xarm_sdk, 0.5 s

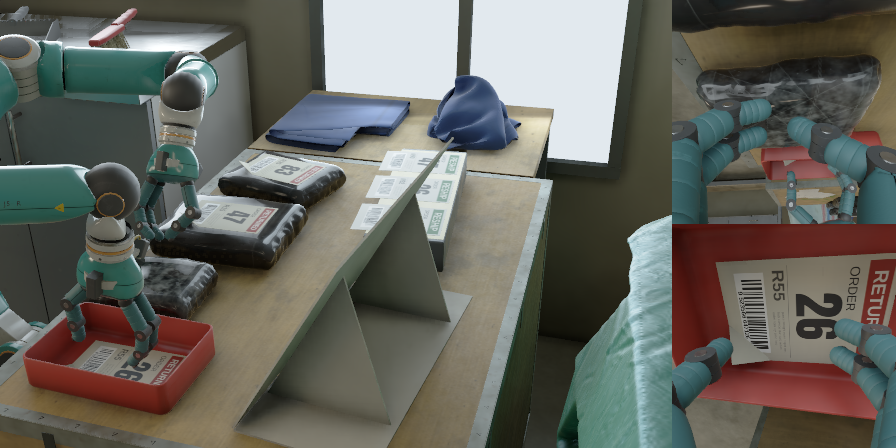R 617 -224 53, -17 -2 -99, 98 8 -17, 75, tips 0 -48 145, 12 45 146, -12 43 147. L 545 31 81, 5 -50 -86, 100 -1 6, 13, tips 0 11 137, 12 -17 142, -12 -20 143. Base. Camera 1290 -990 713, -35 82 -45, 92 38 -3
right.set_servo_cartesian([616.7, -224.1, 53.0, -170.2, 0.3, 94.6])
right.set_gripper_position(505)
right.move_thumb(0.0, -47.8, 145.3)
right.move_index(11.5, 45.2, 146.5)
right.move_middle(-11.5, 43.3, 146.8)
left.set_servo_cartesian([544.8, 30.7, 81.0, 175.8, 30.0, 87.1])
left.set_gripper_position(86)
left.move_thumb(0.0, 11.3, 137.4)
left.move_index(11.5, -17.2, 141.9)
left.move_middle(-11.5, -20.1, 142.6)
base.move(0.0, 0.0, 0.0)

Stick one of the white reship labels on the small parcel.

right.set_servo_cartesian([614.5, -220.6, 91.0, -170.9, -0.9, 99.3])
right.set_gripper_position(457)
right.move_thumb(0.0, -44.2, 145.3)
right.move_index(11.5, 42.2, 146.4)
right.move_middle(-11.5, 43.1, 145.8)
left.set_servo_cartesian([553.9, 47.6, 109.5, 171.0, 26.1, 77.2])
left.set_gripper_position(201)
left.move_thumb(0.0, 24.3, 145.4)
left.move_index(11.5, -23.2, 146.9)
left.move_middle(-11.5, -22.9, 146.2)
